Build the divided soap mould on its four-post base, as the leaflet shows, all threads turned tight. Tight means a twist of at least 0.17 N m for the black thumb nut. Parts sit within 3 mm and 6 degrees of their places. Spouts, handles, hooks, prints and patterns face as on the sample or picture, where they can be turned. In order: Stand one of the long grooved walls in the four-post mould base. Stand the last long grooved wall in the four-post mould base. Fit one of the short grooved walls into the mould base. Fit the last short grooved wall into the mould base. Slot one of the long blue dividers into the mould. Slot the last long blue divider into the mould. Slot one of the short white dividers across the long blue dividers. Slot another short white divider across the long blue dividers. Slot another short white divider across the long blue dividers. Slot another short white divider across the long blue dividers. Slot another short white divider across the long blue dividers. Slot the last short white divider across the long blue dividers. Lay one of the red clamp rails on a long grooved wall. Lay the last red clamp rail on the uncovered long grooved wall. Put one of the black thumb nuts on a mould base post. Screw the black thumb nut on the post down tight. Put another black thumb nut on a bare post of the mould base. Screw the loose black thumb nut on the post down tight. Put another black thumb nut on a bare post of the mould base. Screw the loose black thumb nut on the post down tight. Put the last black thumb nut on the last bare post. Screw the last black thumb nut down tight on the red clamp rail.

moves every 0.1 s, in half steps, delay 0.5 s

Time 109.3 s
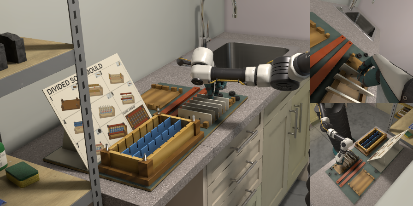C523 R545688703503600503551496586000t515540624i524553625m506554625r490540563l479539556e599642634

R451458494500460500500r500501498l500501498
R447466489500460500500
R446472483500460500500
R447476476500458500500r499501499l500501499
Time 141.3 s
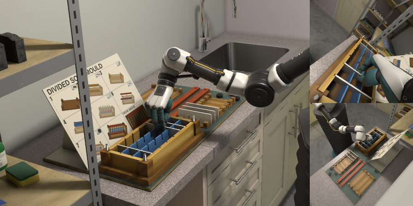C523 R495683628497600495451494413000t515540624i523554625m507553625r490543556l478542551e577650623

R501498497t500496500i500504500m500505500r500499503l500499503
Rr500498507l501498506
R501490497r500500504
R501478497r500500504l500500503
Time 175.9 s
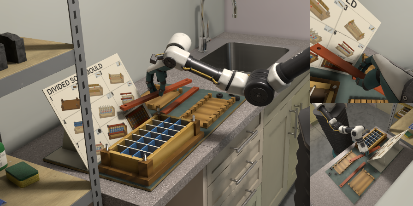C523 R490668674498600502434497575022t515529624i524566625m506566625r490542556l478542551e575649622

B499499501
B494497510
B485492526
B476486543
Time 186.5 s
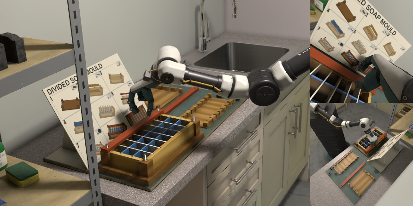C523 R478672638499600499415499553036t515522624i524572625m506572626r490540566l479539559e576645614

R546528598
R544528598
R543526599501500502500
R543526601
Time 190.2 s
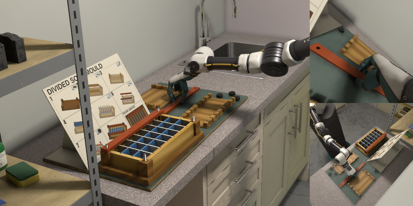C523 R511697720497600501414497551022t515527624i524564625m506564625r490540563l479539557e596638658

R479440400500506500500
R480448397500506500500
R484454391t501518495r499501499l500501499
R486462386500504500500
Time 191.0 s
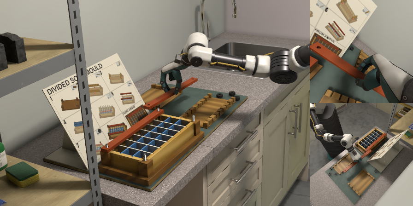C523 R504674690497600502418496557022t515527624i524564625m506564625r491541557l479541552e602645656

R502500383
R503500385500496500500
R503502385498494501500
R504502382
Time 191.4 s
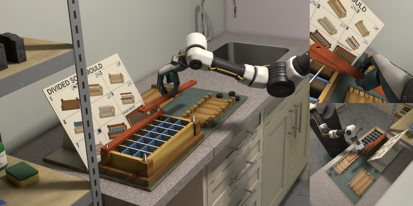C523 R501669667497600503419496559022t515527624i524564625m506564625r490542556l478541551e597653643

R504498382500496500500
R503496380500494500500
R502494392500494500500
R499496406
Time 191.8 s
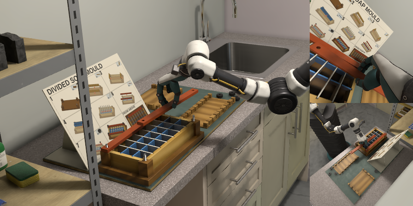C523 R501669643497600503418496558022t515527624i524564625m506564625r490542556l478542551e594660624

R501500434500498500500
R501508464
R501512488
hold
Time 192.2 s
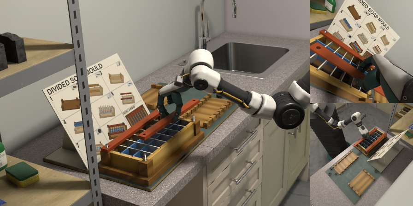C523 R502670620497600502416496555022t515527624i524564625m506564625r490542556l478542551e593662603

hold
hold
hold
R501494497499498498500
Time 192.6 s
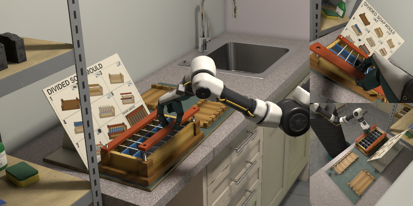C523 R502671605497600502415496553022t515527624i524564625m506564625r490542556l478542551e594662590

R500494500500496496500
R500498500m500490496r500501500
R502502499503500497500
R503506497
R503508497
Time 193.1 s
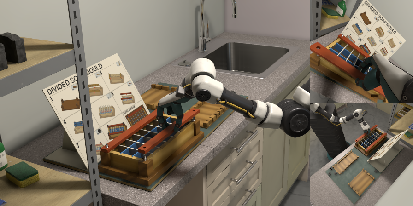C523 R501672605497600502415496553022t515527624i524564625m506564625r490542556l478542551e594662590

R504510498
R502510499
R502510499499500503500
R504510498497500503500
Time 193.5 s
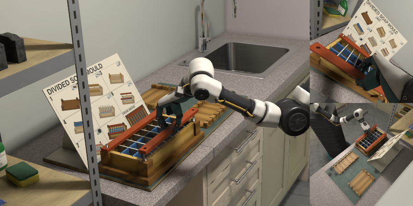C523 R501672606500600502414498552022t515527624i524564625m506564625r490543556l478542551e593661590

hold
hold
R502496499
hold
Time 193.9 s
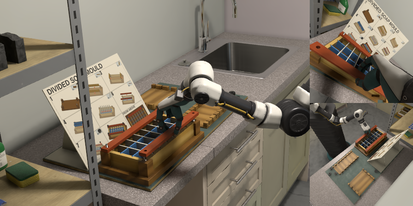C523 R501675605500600503415499552022t515527624i524564625m506564625r490543556l478542551e594662590

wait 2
R502502499499500498500
R502508499498500496500
R502510499
R504508498t501514497i499494499m500492497
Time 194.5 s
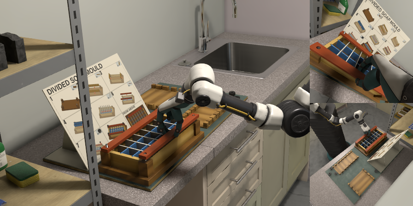C523 R501677606499600502415498552022t515527624i524564625m506563625r490543556l478542551e595663591

R503506497t500505499i500498500m500497499
Rt500499500i500501500m500501500
Rt500497500i500503500m500503500
Rt500495500i500505500m500505500
R502498499t500494500i500508500m500509500r500499502l500499501
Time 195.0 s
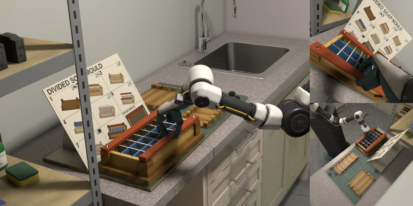C523 R501678606500600501415500552022t515527624i524564625m506564625r490543556l478542551e595663592

Rt500497500m500507500r500498506l500498505
Rm500504500r500499504l500499504
Ri500501500r500499503l500499503
R504494498t500501500r500500502l500500502
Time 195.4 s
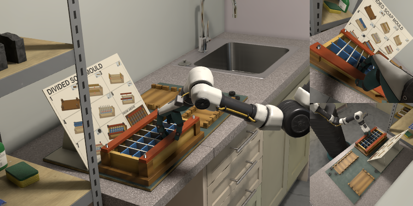C523 R501679605500600501415500552025t515525625i524565626m507565625r490543556l478542551e595663592

R504486498
R502476499r500500502l501500502
R499468507500498500500r500500502
R498468521t500499500r500500502l501500502
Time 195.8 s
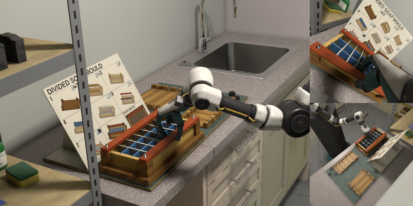C523 R501680606500600501415500552037t515520625i524572626m507573625r490541560l478540554e595663592

R497466541500496500500r500500502
R494462555500494500500
R494466551498498501500r500499501
R498478534498502501500r500499501
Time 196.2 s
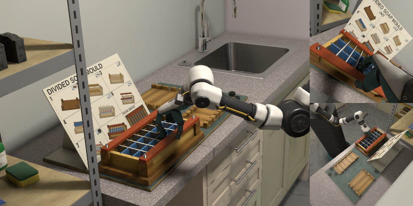C523 R501678606500600501415500552037t515521625i524573626m507573625r490541562l478540557e595663592

R500488515l500499501
hold
hold
hold
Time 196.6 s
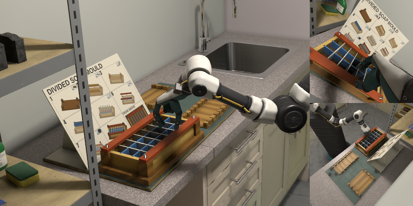C523 R500672611500600501414500550038t515520625i524573626m507573625r490541565l479540559e591661598

hold
hold
hold
R502498499
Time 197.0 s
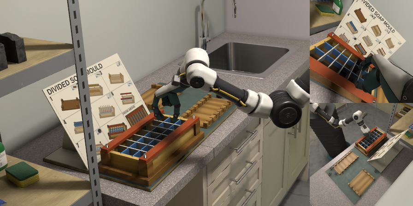C523 R499669618500600500414500550038t515520625i524573626m507573625r490540566l479539560e590660603

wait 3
B499498498
B498493492
B496485483
B494476474
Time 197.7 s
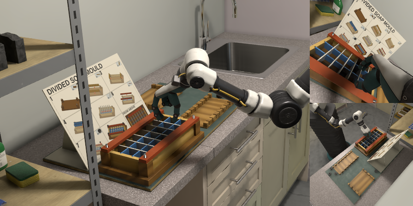C523 R499669618500600500414500550038t515520625i524573626m507573625r490540566l479539560e590660603

B492469467
B491463460
B489459455
B488456452
B487454450
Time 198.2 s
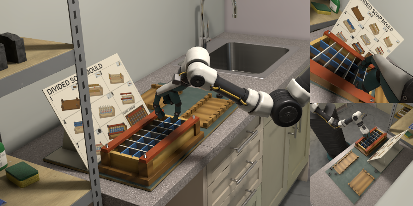C523 R501669624500600500415500552038t515520625i524573626m507573625r490540566l479539560e591660608

R502494495 B487454449
B488457451
B489461456
B490464461
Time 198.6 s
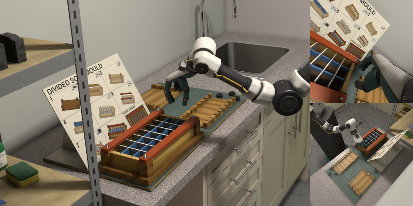C523 R511669656500600500421500562038t515520625i524573626m507573625r490540566l479539560e599660629

B492470468
B494478475
B496486484
B499494493
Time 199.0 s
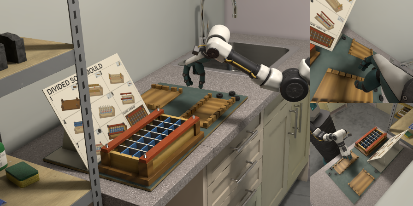C523 R530669696500600500431500572038t515520625i524573626m507573625r490540566l479539560e612660655

hold
hold
hold
hold
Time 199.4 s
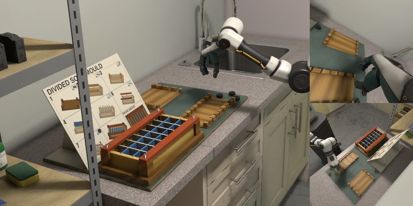C523 R546669720500600500438500579038t515520625i524573626m507573625r490540566l479539560e624660672

hold
hold
hold
hold
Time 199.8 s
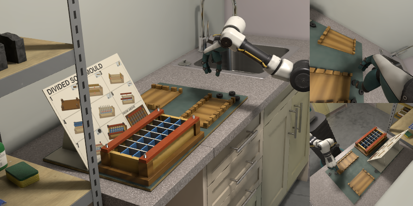C523 R547669722500600500439500580038t515520625i524573626m507573625r490540566l479539560e625660673

R504506500
R511518506
R523538516
R530554524500502500500
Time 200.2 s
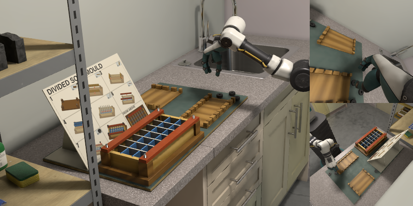C523 R547669723500600500439500580038t515520625i524573626m507573625r490540566l479539560e625660674

R535564524
R530564517
R518550510
R507532501
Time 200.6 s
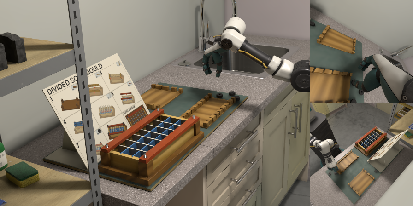C523 R548671723500600500439500580038t515520625i524573626m507573625r490540566l479539560e627661675

R501514497
hold
hold
hold
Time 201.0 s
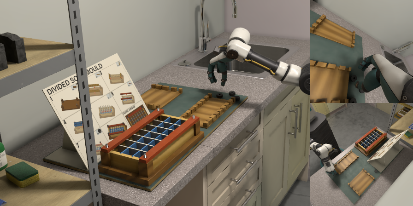C523 R553682728500600500440500580038t515520625i524573626m507573625r490540566l479539560e636666678

hold
hold
hold
R501494497
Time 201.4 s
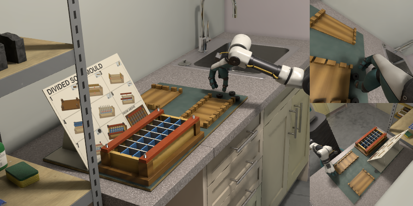C523 R555689729500600500440500580038t515520625i524573626m507573625r490540566l479539560e638667678

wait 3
R502506499
R504516498502502499500
R504530498
R503536497t500506500i500494500m500495500
R504530498501500502500
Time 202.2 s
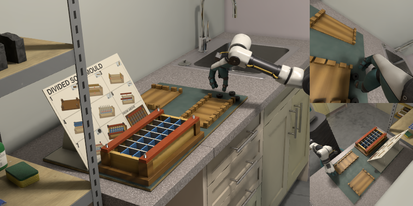C523 R555688729500600500440500580038t515520625i524573626m507573625r490540566l479539560e638667678

R502520499t500506500i500494500m500495500
Rt500505500i500494500m500495500
R501500497t500505500i500494500m500495500
Rt500505500i500494500m500495500
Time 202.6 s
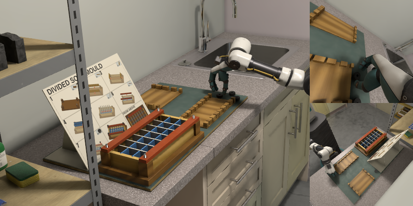C523 R555693729501600500441500581037t515520625i524573626m507573625r490540566l479539560e639667677

Rt500500499i499499500m500494500
Rt500505499i499496499m500498499
R501498497t501512497i499494498m499496498r500501498l500501498
Rt501516496i499493498r500500497l501500497
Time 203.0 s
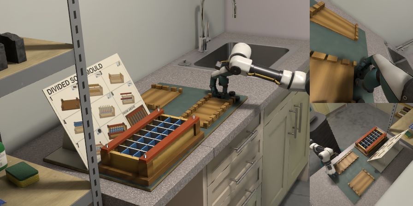C523 R555697729500600501441500581023t515528625i524565626m507566625r490540566l479539560e640668676

R501492497t501514496m500495498l501500497
R501480497i499492498r500500497l501501497
R502468499500492500500t502513497m500494498r500500497l501500497
R502462499500480500500l500500498
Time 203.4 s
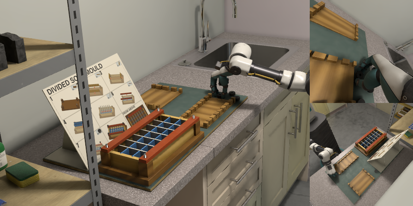C523 R555697729500600501441500581020t515527625i524563626m507563626r490540566l479539560e640668676

R505458502500470500500r500500497l500500498
R507452501500464500500
R508444503500462500500t502514496r500500497l500501498
R506444504500462500500
